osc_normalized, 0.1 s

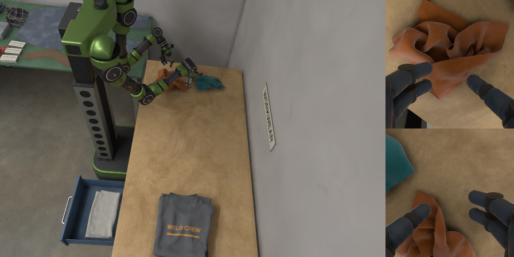R 519 185 946, 4 -1 -100, -33 -94 -1, 44, tips 0 -31 145, 12 30 146, -12 30 146. L 344 338 959, 16 -13 -98, 75 -63 21, 40, tips 0 29 145, 12 -28 147, -12 -28 146. Base. Camera 425 -1239 2432, 7 57 -82, 99 3 10

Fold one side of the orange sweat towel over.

[-0.016, 0.075, -0.043, -0.005, 0.001, 0.035, 0.30, 0.000, 0.000, 0.000, 0.000, 0.000, 0.000, 0.000, 0.000, 0.000, -0.056, 0.014, -0.036, -0.009, -0.006, -0.005, 0.36, 0.000, 0.000, 0.000, 0.000, 0.000, 0.000, 0.000, 0.000, 0.000, 0.000, 0.000, 0.000]
